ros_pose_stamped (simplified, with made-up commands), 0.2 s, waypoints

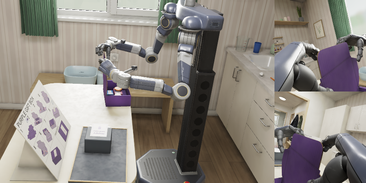R 502 -91 1074, 10 82 -56, 54 44 72, 78, tips 15 0 124, 23 93 126, 6 93 125, -10 40 65, -21 39 59. L 500 103 1074, 12 -82 -56, -54 42 -73, 78, tips 15 0 124, 24 -93 126, 6 -93 125, -10 -40 66, -22 -39 59. Base. Camera 636 1798 1747, -17 -89 -43, -99 15 7
right_pose: {position: {x: 0.5023, y: -0.0905, z: 1.0744}, orientation: {x: -0.270, y: -0.842, z: -0.458, w: 0.090}}
right_gripper: {position: 0.0779}
right_thumb: {thumb_x: 0.0148, thumb_y: 0.0002, thumb_z: 0.1243}
right_index: {index_x: 0.0233, index_y: 0.0931, index_z: 0.1255}
right_middle: {middle_x: 0.0061, middle_y: 0.0931, middle_z: 0.1249}
right_ring: {ring_x: -0.0096, ring_y: 0.0398, ring_z: 0.0655}
right_little: {little_x: -0.0214, little_y: 0.0389, little_z: 0.0591}
left_pose: {position: {x: 0.5002, y: 0.1029, z: 1.0743}, orientation: {x: 0.277, y: -0.838, z: 0.463, w: 0.083}}
left_gripper: {position: 0.0782}
left_thumb: {thumb_x: 0.0147, thumb_y: 0.0001, thumb_z: 0.1243}
left_index: {index_x: 0.0238, index_y: -0.0930, index_z: 0.1256}
left_middle: {middle_x: 0.0065, middle_y: -0.0931, middle_z: 0.1251}
left_ring: {ring_x: -0.0096, ring_y: -0.0402, ring_z: 0.0659}
left_little: {little_x: -0.0216, little_y: -0.0390, little_z: 0.0594}
base: {forward: 0.0000, left: 0.0000, turn_left: 0.000}

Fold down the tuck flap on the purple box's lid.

right_pose: {position: {x: 0.5035, y: -0.0907, z: 1.0738}, orientation: {x: -0.270, y: -0.842, z: -0.458, w: 0.090}}
right_thumb: {thumb_x: 0.0149, thumb_y: -0.0002, thumb_z: 0.1242}
right_index: {index_x: 0.0233, index_y: 0.0932, index_z: 0.1255}
right_middle: {middle_x: 0.0061, middle_y: 0.0932, middle_z: 0.1249}
right_ring: {ring_x: -0.0096, ring_y: 0.0398, ring_z: 0.0656}
right_little: {little_x: -0.0212, little_y: 0.0389, little_z: 0.0583}
left_pose: {position: {x: 0.5003, y: 0.1030, z: 1.0743}, orientation: {x: 0.277, y: -0.838, z: 0.463, w: 0.083}}
left_gripper: {position: 0.0779}
left_index: {index_x: 0.0237, index_y: -0.0932, index_z: 0.1255}
left_middle: {middle_x: 0.0065, middle_y: -0.0932, middle_z: 0.1251}
left_ring: {ring_x: -0.0096, ring_y: -0.0402, ring_z: 0.0661}
left_little: {little_x: -0.0212, little_y: -0.0390, little_z: 0.0587}
